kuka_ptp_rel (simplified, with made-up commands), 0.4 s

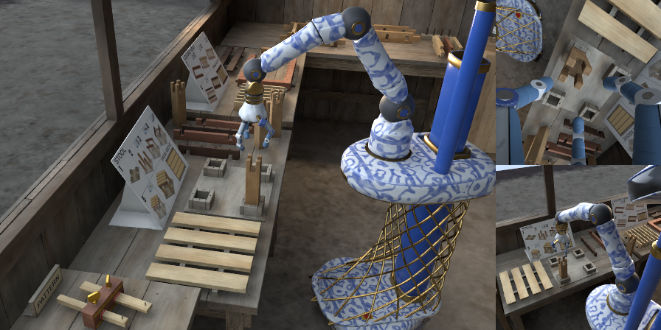R joints 0 28 -6 95 3 56 15, 542 -35 1021, 1 0 -100, 93 -37 1, 77, tips 0 -47 146, 40 23 146, -41 23 147. Torso joints 579. Base. Camera 839 1369 1816, -17 -83 -53, -98 18 3

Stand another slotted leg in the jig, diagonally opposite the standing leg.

PTP_REL {A1 0.02, A2 -0.08, A3 0.00, A4 0.09, A5 0.01, A6 -0.03, A7 -0.03}
GRIP(77.9)
SET_base({forward 49.8, left -36.0, turn_left -3.89})
